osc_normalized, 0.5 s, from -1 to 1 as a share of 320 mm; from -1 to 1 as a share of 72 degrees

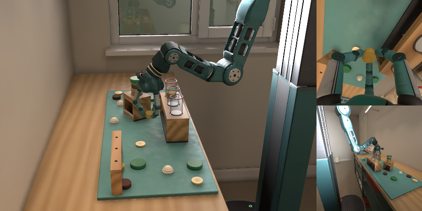R 487 85 124, 1 -1 -100, -99 10 -1, 33, tips 0 -25 152, 22 12 152, -21 12 152. Base. Camera 599 1333 703, -10 -91 -40, -99 11 0

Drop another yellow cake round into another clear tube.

[-0.183, -0.166, 0.274, 0.005, 0.005, -0.132, 0.76, 0.000, 0.006, -0.003, -0.009, -0.006, -0.003, 0.006, -0.003, -0.003, 0.000, 0.000, 0.000]
